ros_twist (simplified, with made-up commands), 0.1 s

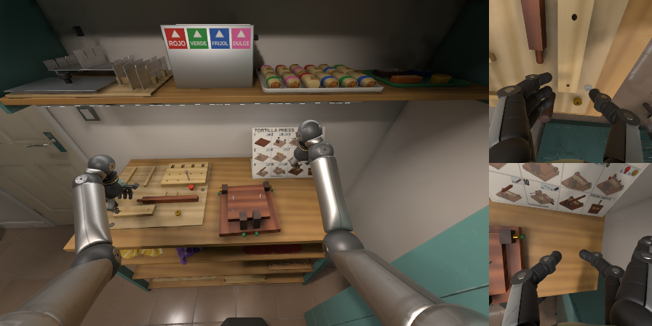R 698 -268 230, 33 -21 -92, 17 -94 28, 27, tips 0 -23 145, 23 101 131, 0 22 147, -23 98 133. L 579 564 98, -2 18 -98, -100 -9 1, 59, tips 0 39 145, 23 -37 147, 0 -37 147, -23 -37 147. Base. Head 0 41. Camera 140 1 726, 75 0 -66, 0 -100 0

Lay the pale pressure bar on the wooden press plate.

right_twist: {linear: {x: 0.000, y: 0.000, z: 0.000}, angular: {x: 0.00, y: 0.00, z: 0.00}}
right_gripper: {position: 0.027}
right_thumb: {thumb_x: 0.000, thumb_y: 0.000, thumb_z: 0.000}
right_index: {index_x: 0.000, index_y: 0.000, index_z: 0.000}
right_middle: {middle_x: 0.000, middle_y: 0.000, middle_z: 0.000}
right_ring: {ring_x: 0.000, ring_y: 0.000, ring_z: 0.000}
left_twist: {linear: {x: 0.002, y: 0.012, z: -0.087}, angular: {x: 0.04, y: 0.01, z: -0.04}}
left_gripper: {position: 0.059}
left_thumb: {thumb_x: 0.000, thumb_y: 0.000, thumb_z: 0.000}
left_index: {index_x: 0.000, index_y: 0.000, index_z: 0.000}
left_middle: {middle_x: 0.000, middle_y: 0.000, middle_z: 0.000}
left_ring: {ring_x: 0.000, ring_y: 0.000, ring_z: 0.000}
cmd_vel: {linear: {x: 0.000, y: 0.000}, angular: {z: 0.00}}
head: {pan: 0.00, tilt: 0.00}
